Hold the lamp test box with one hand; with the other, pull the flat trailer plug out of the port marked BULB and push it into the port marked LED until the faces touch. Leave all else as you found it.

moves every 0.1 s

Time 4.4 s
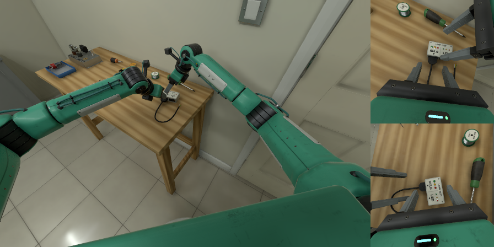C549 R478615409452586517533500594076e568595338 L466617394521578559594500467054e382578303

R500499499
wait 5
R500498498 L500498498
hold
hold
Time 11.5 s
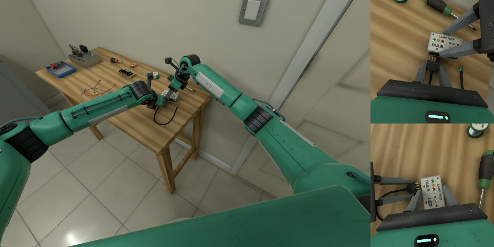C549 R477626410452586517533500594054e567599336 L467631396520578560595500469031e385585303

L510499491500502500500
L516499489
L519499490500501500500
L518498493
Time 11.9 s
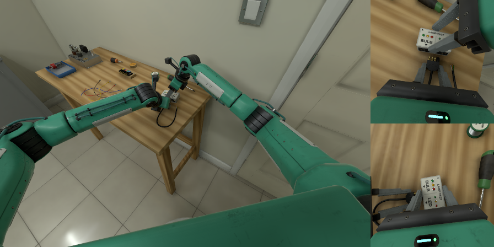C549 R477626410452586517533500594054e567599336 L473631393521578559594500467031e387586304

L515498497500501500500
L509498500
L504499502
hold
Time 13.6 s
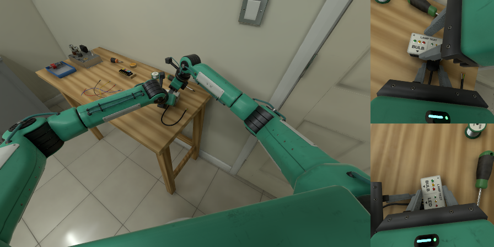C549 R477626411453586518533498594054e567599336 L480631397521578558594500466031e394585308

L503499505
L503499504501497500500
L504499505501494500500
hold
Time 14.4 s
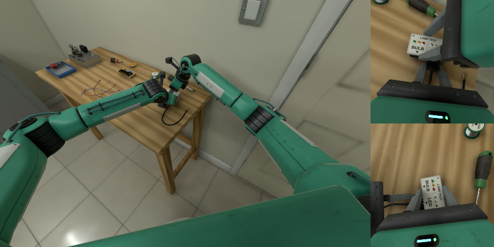C549 R478626412453586519534498594054e567599336 L480631398523578558593500463031e394585309

hold
L503498504501497500500
L503498504501490499500
L503498504501491499500
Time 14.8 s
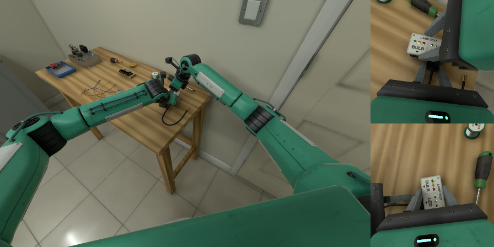C549 R477626411453586518533498594054e567599336 L481631398518578559596500471031e395585309

hold
L501498504502504500500
L500498505502510499500
L501498505501510499500
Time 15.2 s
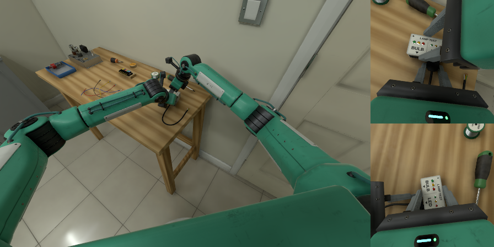C549 R478626412453586519534498594054e567599336 L480631398523578558593500463031e395585309

hold
L503498504502496500500
L504498504502490499500
L503498504501491499500
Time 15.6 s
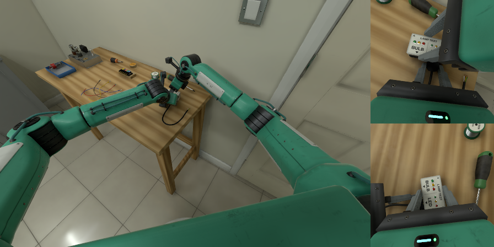C549 R478626411453586518533498594054e567599336 L481631398518578559596500471031e396585309

L502498504501497499500
L501498504502504499500
L500498505502511500500
L500498505501509500500
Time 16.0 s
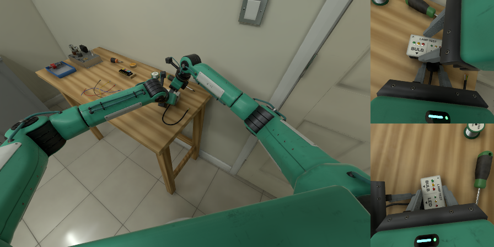C549 R478626412453586519534498594054e567599336 L481631399523579558593500463031e395585309

hold
L503498504502497499500
L504498504502491499500
L503498504501491499500
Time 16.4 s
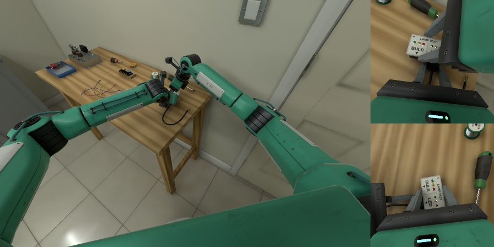C549 R478626412453586519533498594054e567599336 L481631399519578559595500469031e396585309

hold
L501498504502504499500
L500498505502510500500
L500498505501509500500
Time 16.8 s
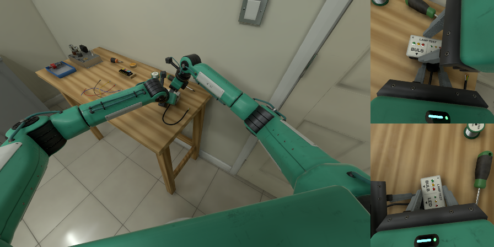C549 R478626412453586519534498594054e567599336 L481631399522579558593500464031e396585309

L501498504501504499500
L502498504502497499500
L503498504502492499500
L503498504501493499500
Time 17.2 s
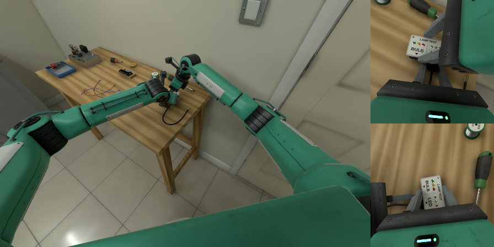C549 R478626412453586519533498594054e567599336 L481631399519578559595500469031e396585309

hold
L502498504501501500500
L501498505502503500500
L501498504502503499500
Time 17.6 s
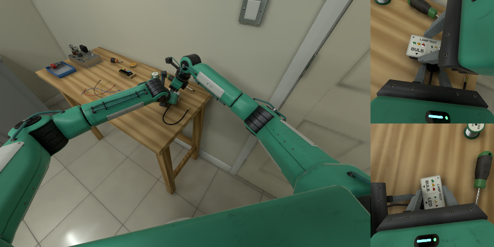C549 R478626412453586519533498594054e567599336 L481631399520579559595500468031e397585310

hold
hold
L502497504501502500500
L502497505501505499500
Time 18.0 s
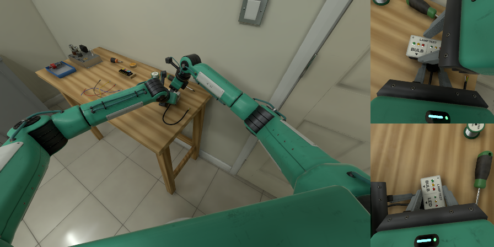C549 R478626412453586519533498594054e567599336 L481631399521579558594500466031e396585310

L502497505502506499500
hold
L502497504502500499500
L503497504502497499500
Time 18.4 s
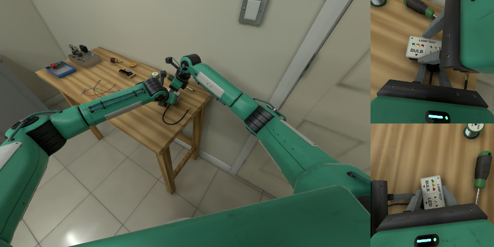C549 R478626412453586519533498594054e567599336 L481631400523579558593500464031e395584309

L503497504502495499500
hold
L502497504501500499500
L501497505501503499500
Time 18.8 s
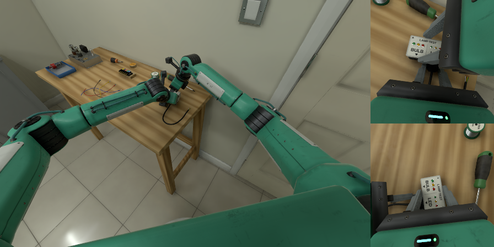C549 R478626412453586519533498594054e567599336 L481631400521579558594500466031e396585310

L501497505502504499500
L501497505502503499500
L502497504
L502497504502500499500
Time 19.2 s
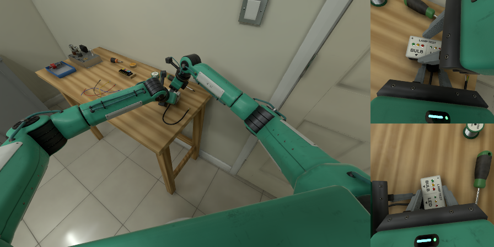C549 R478626412453586519534498594054e567599336 L481631400522579558593500464031e396584309

hold
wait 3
L501497503
L499497499
L497497495
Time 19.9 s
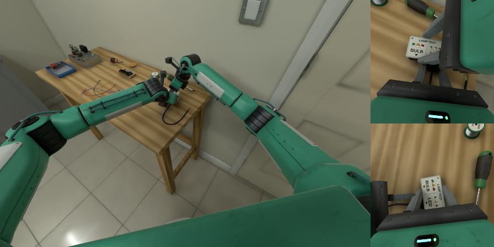C549 R477626411453586518534498594054e567599336 L481631399522578558593500464031e395585309

L497497494
L497498494
L498498494
L499498496500500500500
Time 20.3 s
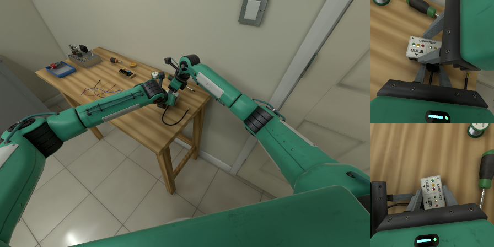C549 R476626410452586516534501594054e567599336 L480631398523578559593500464031e393585308

L500498498
hold
hold
L500497498500500500517
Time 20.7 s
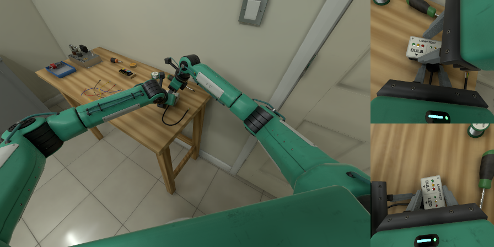C549 R476626410452586516533501594054e567599336 L480631398522578559594500465031e393585308

R501499500501500499516 L500497499
hold
R499498498 L499497499
R498497497 L499493497
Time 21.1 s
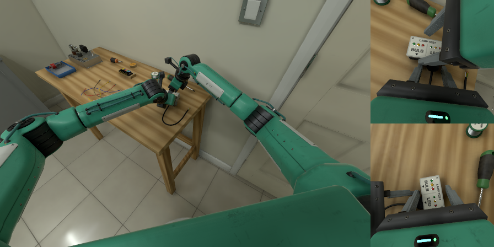C549 R477625410453586517534500594070e567599336 L480631397522578559594500465048e393585308

R499496498 L497487493501501500504
R501493498 L494478487
R502487496500500500504 L490471483500500500503
R506475493 L487469482
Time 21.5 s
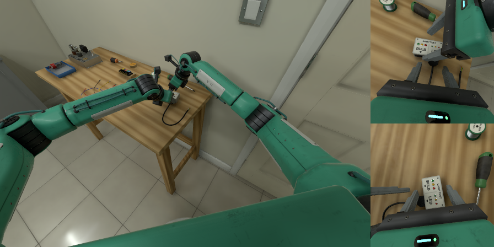C549 R477621409453586517534500594074e568598337 L476621392523577559593500464055e388581306

R511466489 L486468483
R515465484e514494501 L485469484
R518468481500499500505e516496499 L485471485500500500503
R519471478 L488478489
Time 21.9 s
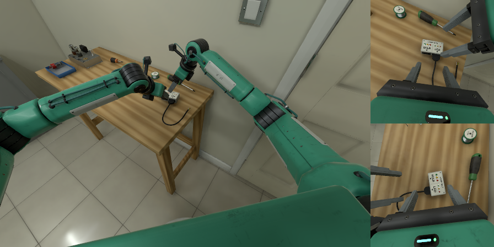C549 R484607402452586517533500594079e575595337 L470608386523577559593500464058e380575303

R520473477 L493486493
R516482482 L497494496
R510490489
R504496494
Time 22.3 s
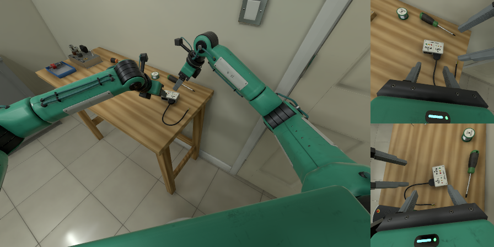C549 R490600396452586517533500594079e582594336 L468606385523577559593500464058e378573302

hold
L500499499
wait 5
R500498499
hold
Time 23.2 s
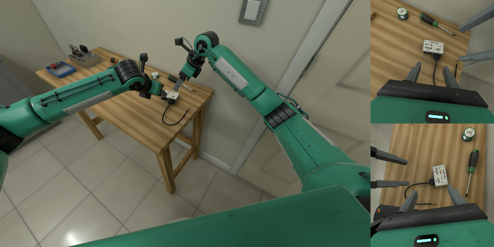C549 R490600396452586517533500594079e583594336 L468606385523577559593500464058e378573302

hold
hold
hold
hold
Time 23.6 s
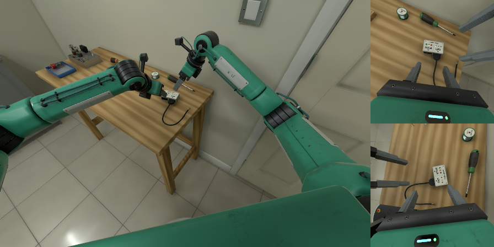C549 R490600396452586517533500594079e583594336 L468606385523577559593500464058e378573302

hold
hold
hold
hold
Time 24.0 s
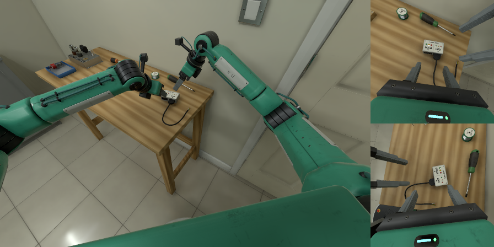C549 R490600396452586517533500594079e583594336 L468606385523577559593500464058e378573302

done
